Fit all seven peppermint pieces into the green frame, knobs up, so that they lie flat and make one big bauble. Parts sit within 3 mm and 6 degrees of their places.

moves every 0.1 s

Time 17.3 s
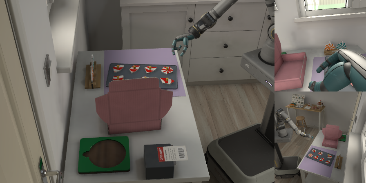C540 R545748617479566428404500527014t512521604i513558605m505537562e638664645

R481532465499478500500
R481533464499478500500
R480534462499477500500
R480536461500477500500
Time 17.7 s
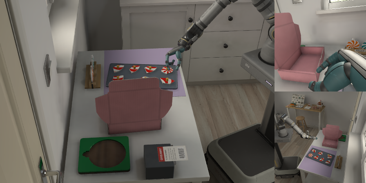C540 R539760604501565424400500499014t512521604i513558605m505537562e623676650

R480538459500477500500
R481539458499478500500
R483535462499481500500
R486529469500485500500
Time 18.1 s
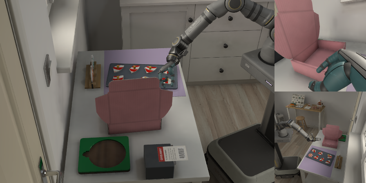C540 R533774590521564426404501473014t512521604i513558605m505537562e608694645

R492517481500491501500
R496508491
R499501498
hold
hold
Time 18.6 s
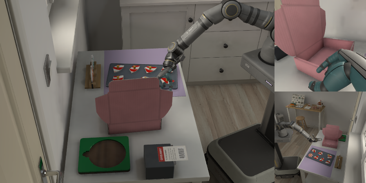C540 R532777586525564428405500467014t512521604i513558605m505537562e605700641

hold
hold
hold
R500499501
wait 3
B501500499
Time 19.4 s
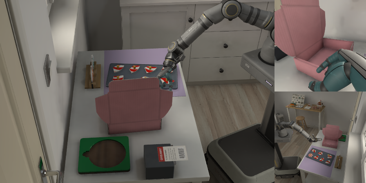C540 R532777586525564427405500468014t512521604i513558605m505537562e605700641

B507497491
B519492477
B532486460
R496502500 B543481446
